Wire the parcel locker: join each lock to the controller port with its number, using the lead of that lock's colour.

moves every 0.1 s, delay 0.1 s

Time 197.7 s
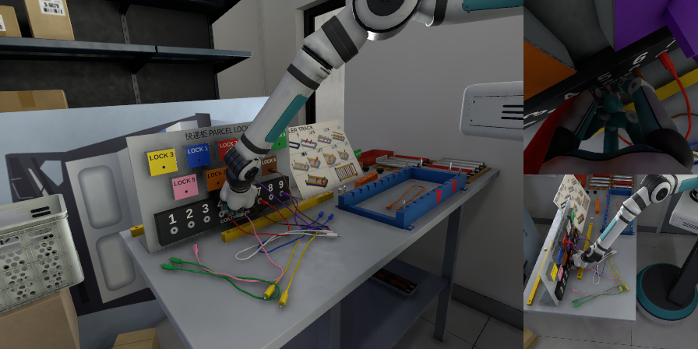C515 R472582443483574565565558451024t500516622i512503644m485480576r512485598l489503645e552465378

hold
R499496502
R499495502
hold
hold
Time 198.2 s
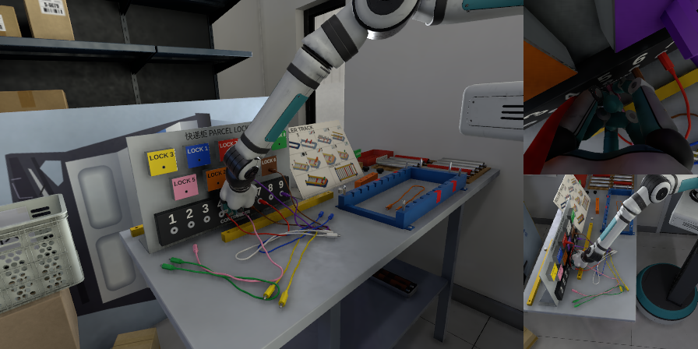C515 R472582443483574565565558451024t500516622i511503644m485480576r512485598l489503645e553465378

R499499502
R499501502
R499501502
hold
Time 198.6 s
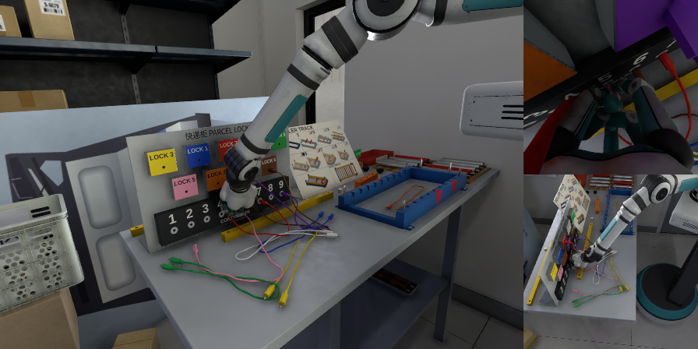C515 R472582443483574565565558451024t500516623i512503644m485480576r512485598l489503645e552465378

R499499502
R500497502
hold
hold
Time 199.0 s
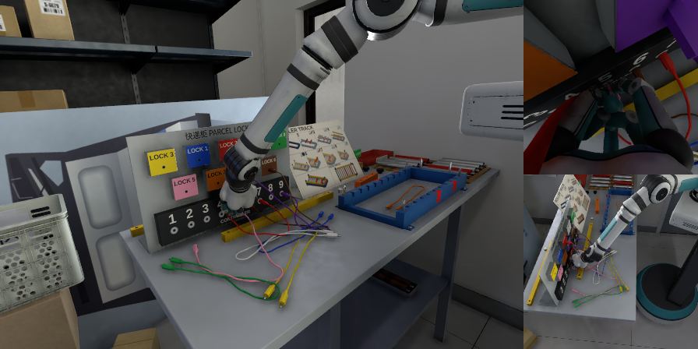C515 R472582443483574565565558451024t500516622i511503644m485480576r512485598l489503645e552465378

Ri503497499l497498499
Ri508497501l492497501
Rt500512481i508497500l492497500
Rt500512480i508498500l492498500
Ri503497501l495497501
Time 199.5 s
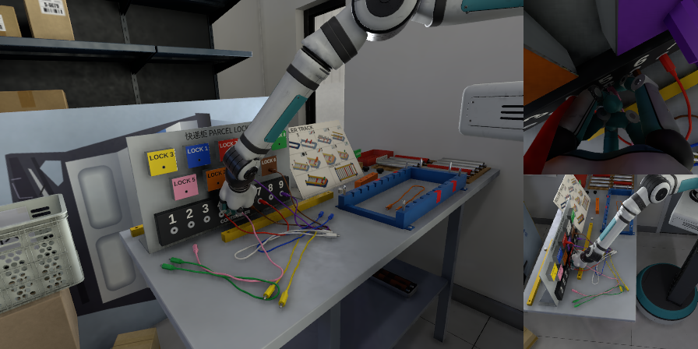C515 R472582444483574565565558451024t500516623i517500644m485480576r512485598l485501644e552465378

R501498499t500511483i499497502l500496502
Ri496497502
Ri496498501l502498502
Rt500511482i494496501l503497502
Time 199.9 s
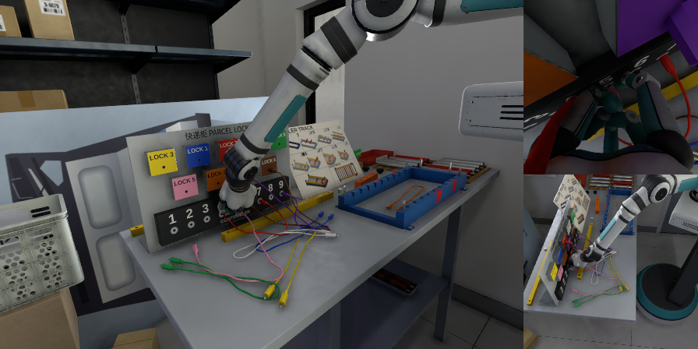C515 R471582444483574565565558451024t500516623i519498646m485480576r512485598l483497645e553465378

Rt500512481i494494501l504496502
Rt500512479i494493501l504494502
Ri496492501l502493501
Rt500511483i500492500l500492500
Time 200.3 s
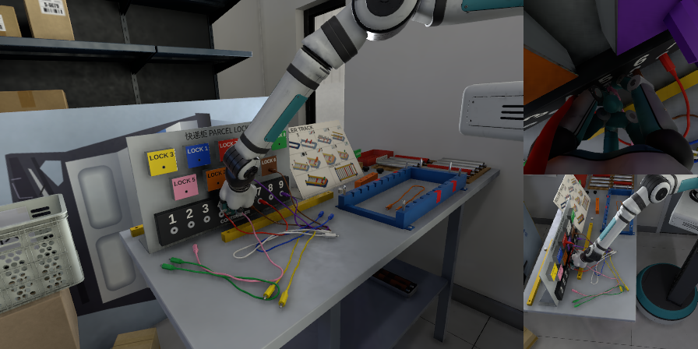C515 R472582444483574565565558451024t500516622i512496647m485480576r512485598l487496647e553465378

hold
R501499499
R504500495
R508501491t500512481i504503501l497502500
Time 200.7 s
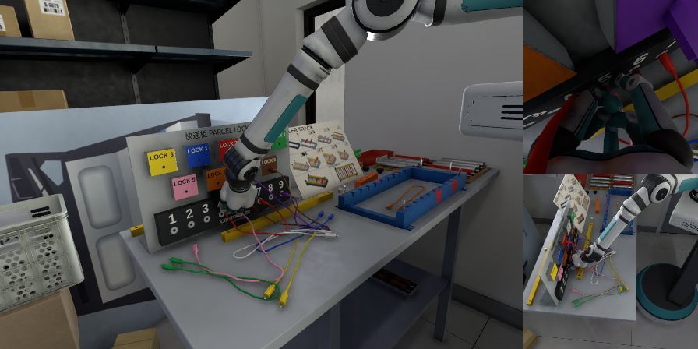C515 R472582443483574565565558451024t500516623i512492646m485480576r512485598l487492647e552464378

R510502489t500512479i506507500l496506500
R510502488i503505500l498505500
R509502490t500511483l499501500
Ri499499500l500499500
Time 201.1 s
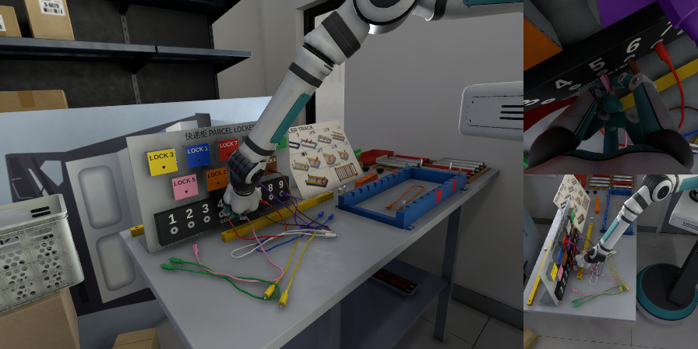C515 R475584439483574565565558451024t500516622i516496646m485480576r512485598l484496647e552462376

hold
Rt500511482
R502499499t500512481
R503499497t500512479
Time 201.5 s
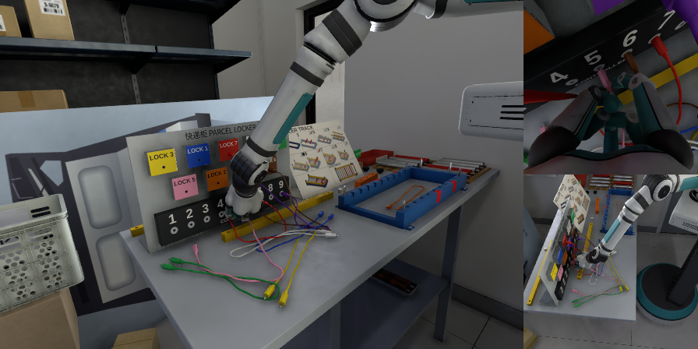C515 R476584438483574565565558451024t500516623i516495646m485480576r512485598l485495647e552461376

R504500495
Rt500511483
hold
hold
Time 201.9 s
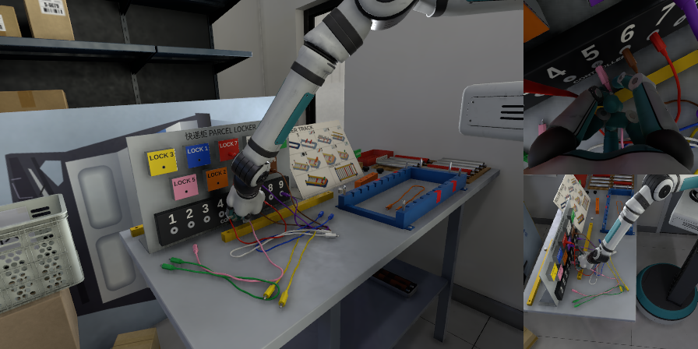C515 R477584437483574565565558451024t500516623i516495646m485480576r512485598l485495647e552461376

R502499499t500511482i492502499l508503499
Rt500512481
Rt500512479i492502499l508503499
Ri495502499
Rt500511483i493502498l507502498
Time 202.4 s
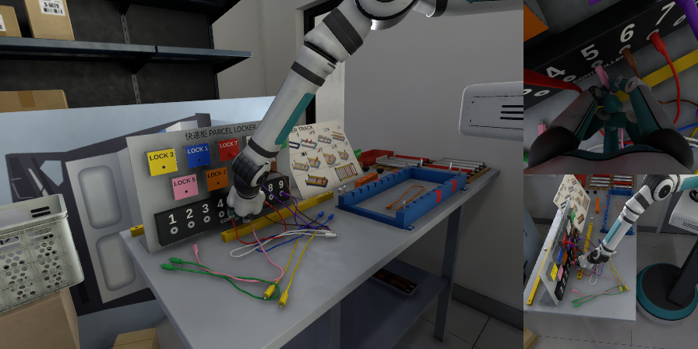C515 R477584437483574565565558451024t500516622i510497646m485480576r512485598l490497647e552461376

Ri490503497l510502496
Ri488502495l513502494
Rt500511482i486502493l515501491
Rt500512481i486501491l515500491
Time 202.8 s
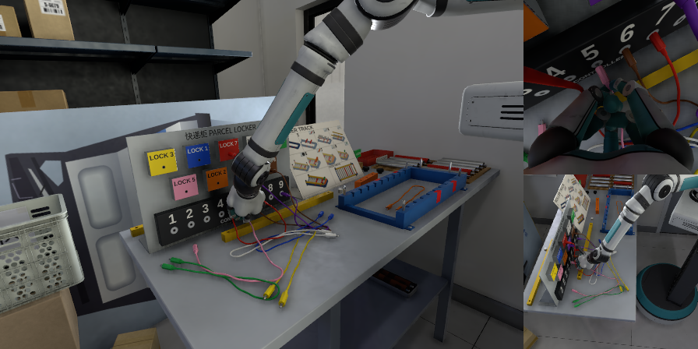C515 R477584437483574565565558451024t500516623i508498648m485480576r512485598l491499648e552461375

Rt500512479i487500492l515498491
hold
hold
R500496502
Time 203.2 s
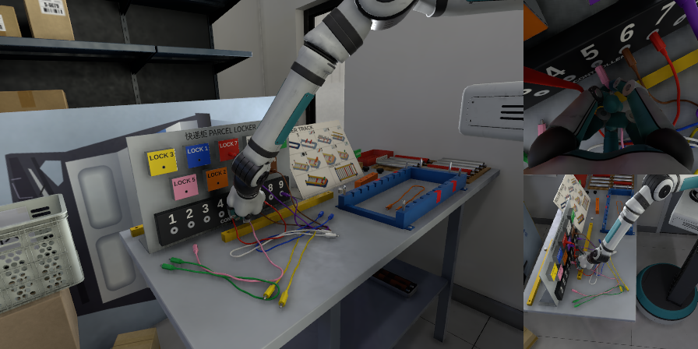C515 R477585437483574565565558451024t500516622i508498647m485480576r512485598l491498647e552461375

R498495504
R496493506
R495493507
R495493508
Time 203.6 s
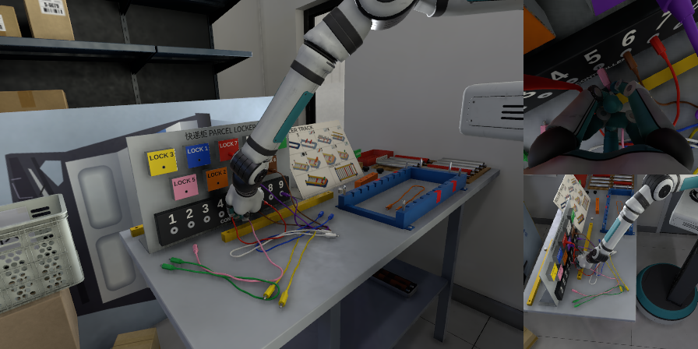C515 R476583438483574565566558451024t500516623i508502646m485480576r512485598l491502646e552461376

R494495509
R493495511t500511483i496491499l505490499
R492495512i496487499l507488498
R493496512i497487500
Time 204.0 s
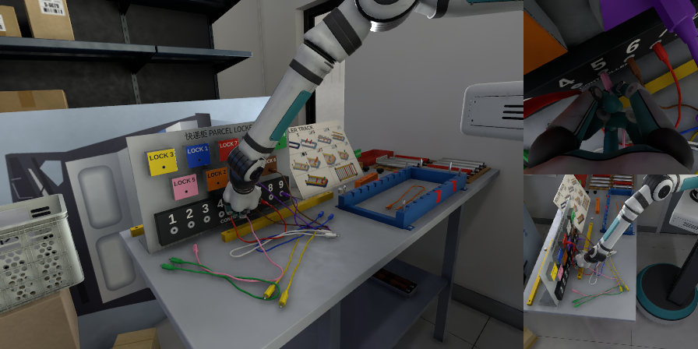C515 R475582440483574565566557451024t500516622i508505645m485480576r512485598l491504646e552462376

R492495512t500511482l509489498
R493495512t500512481i496487502
Rt500512479i496487502l509489499
hold
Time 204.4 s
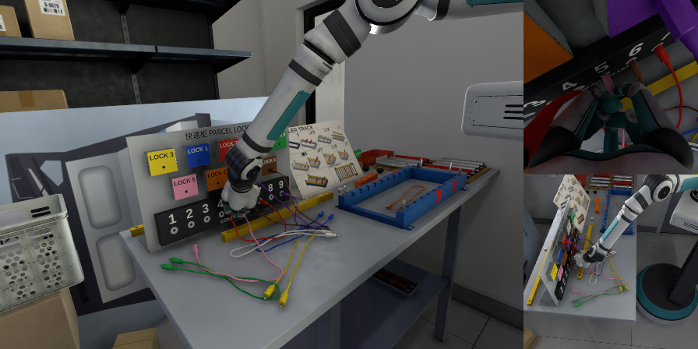C515 R474582440484575564566557451024t500516622i509508644m485480576r512485598l492508644e552463377

hold
R495497513
R494497514
R494496513502500502500
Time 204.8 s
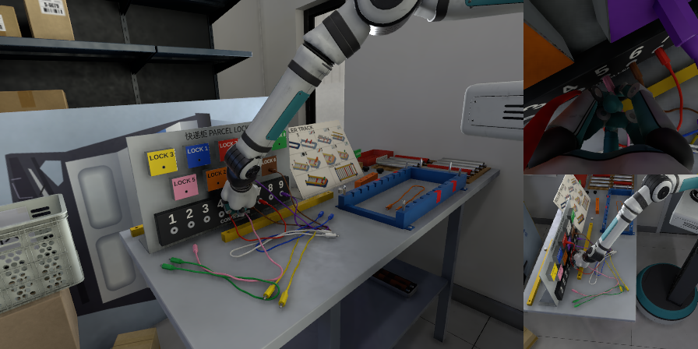C515 R473582441484575564566557451024t500516622i510510644m485480576r512485598l492510644e552464377

R493495512503499503500
hold
hold
hold
